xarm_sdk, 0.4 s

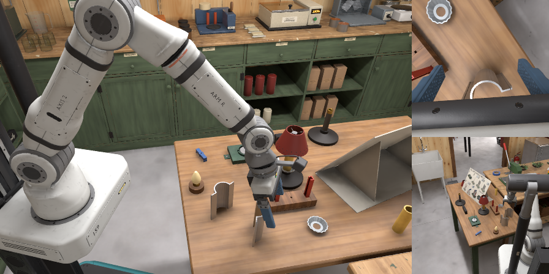R 629 81 135, 32 -5 -95, -16 -99 0, 103. Base. Camera 570 -443 735, -18 78 -60, 98 22 -1
arm.set_servo_cartesian([628.5, 81.4, 135.3, -179.8, -18.9, -9.1])
arm.set_gripper_position(800)
base.move(0.0, 0.0, 0.0)

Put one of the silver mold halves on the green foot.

arm.set_servo_cartesian([592.6, 81.6, 136.9, -179.8, -18.8, -0.4])
base.move(0.1, 0.0, 0.0)
